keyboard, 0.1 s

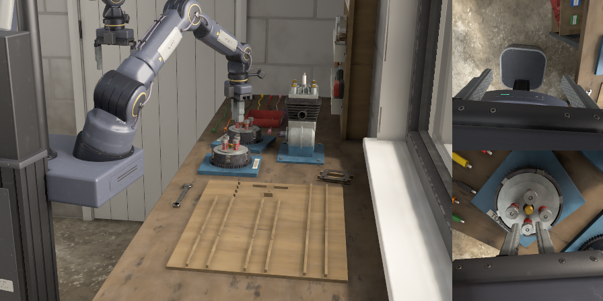R 41 570 2093, 0 100 0, 49 0 -87, 25. L -347 378 1996, 0 100 0, 94 0 -33, 110. Base. Camera 668, 0 31 95, 100 0 0

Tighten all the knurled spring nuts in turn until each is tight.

R> f1 w1
